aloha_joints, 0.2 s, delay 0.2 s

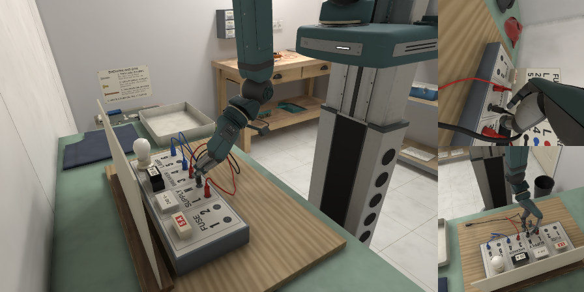R joints -12 61 125 -60 -56, 537 80 118, 54 -40 -74, 60 80 0, 9, tips 15 30 124, 15 64 126, 6 43 74. Torso joints 824. Camera 697 591 461, -34 -81 -47, -91 41 -5
[-0.206, 1.065, 2.186, -1.050, -0.982, 0.09, 0.015, 0.030, 0.124, 0.015, 0.064, 0.126, 0.006, 0.043, 0.074, 0.824]

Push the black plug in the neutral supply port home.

[-0.207, 1.064, 2.181, -1.037, -0.984, 0.03, 0.015, 0.034, 0.124, 0.016, 0.058, 0.126, 0.006, 0.044, 0.073, 0.824]
